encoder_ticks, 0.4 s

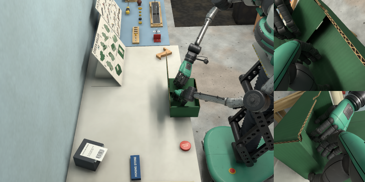R joints 58 48 -105 92 53 -3 -30, 452 -104 864, 52 5 -85, 6 99 10, 47, tips 15 16 125, 21 80 125, 4 76 125, -12 75 121, -27 77 109. L joints 33 23 -58 69 74 -43 -78, 461 32 818, 28 -2 -96, 3 100 -2, 59, tips 13 -11 124, 20 -83 124, 4 -87 125, -12 -87 122, -28 -89 109. Torso joints 424. Base. Camera 661 1236 2085, 2 -72 -69, -100 0 -4
2712,2591,859,3090,2646,2014,1705,47,15,16,125,21,80,125,4,76,125,-12,75,121,-27,77,109,2418,2313,1382,2829,2892,1560,1162,59,13,-11,124,20,-83,124,4,-87,125,-12,-87,122,-28,-89,109,424,0,0,2048

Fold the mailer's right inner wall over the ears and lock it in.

2822,2503,680,3012,2690,2081,1754,25,16,25,123,21,74,125,4,72,125,-12,71,121,-27,73,109,2418,2298,1382,2787,2902,1564,1134,63,15,-8,125,21,-86,125,4,-86,125,-12,-86,122,-28,-90,109,423,0,0,2048
